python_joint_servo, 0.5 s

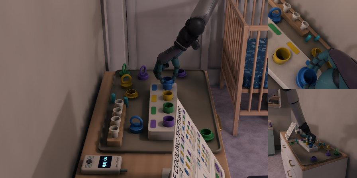R joints 51 71 43 105 31 -18 -86, 557 -69 89, 1 3 -100, 98 18 2, 35, tips 14 19 124, 24 69 126, 6 70 125, -10 43 56, -22 42 51. Torso joints 892. Base. Camera 665 1368 839, 2 -87 -48, -100 0 -4
arm.servo_j([0.891, 1.248, 0.747, 1.831, 0.543, -0.322, -1.493])
arm.gripper.move(0.035)
arm.move_thumb(0.014, 0.019, 0.124)
arm.move_index(0.024, 0.069, 0.126)
arm.move_middle(0.006, 0.070, 0.125)
arm.move_ring(-0.010, 0.043, 0.056)
arm.move_little(-0.022, 0.042, 0.051)
torso.move(0.892)
base.move(0.000, 0.000, 0.000)

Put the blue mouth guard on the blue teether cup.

arm.servo_j([0.892, 1.211, 0.745, 1.847, 0.561, -0.307, -1.488])
arm.gripper.move(0.058)
arm.move_thumb(0.015, 0.008, 0.125)
arm.move_index(0.024, 0.084, 0.126)
arm.move_middle(0.007, 0.083, 0.125)
arm.move_ring(-0.010, 0.043, 0.059)
arm.move_little(-0.022, 0.041, 0.053)
